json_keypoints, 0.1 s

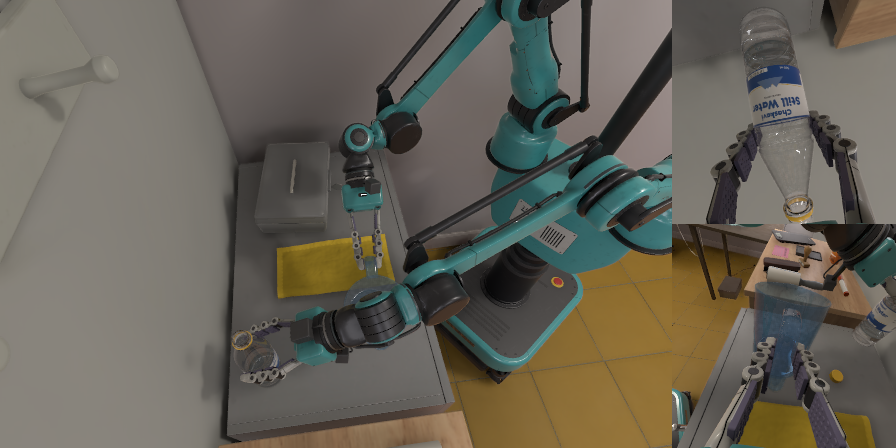R 642 -164 182, 49 69 -53, 82 -58 0, 22. L 938 -158 190, 73 -51 -45, 57 82 -1, 62. Camera 921 116 868, -34 -47 -81, -76 65 -6
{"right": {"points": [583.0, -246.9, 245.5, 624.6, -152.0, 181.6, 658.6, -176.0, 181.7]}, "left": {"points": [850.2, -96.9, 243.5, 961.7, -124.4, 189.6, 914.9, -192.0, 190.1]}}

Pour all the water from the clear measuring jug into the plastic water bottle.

{"right": {"points": [551.9, -276.5, 287.1, 599.3, -194.3, 212.9, 615.9, -206.4, 212.9]}, "left": {"points": [822.6, -100.6, 251.5, 933.7, -128.7, 197.6, 887.7, -195.2, 198.1]}}
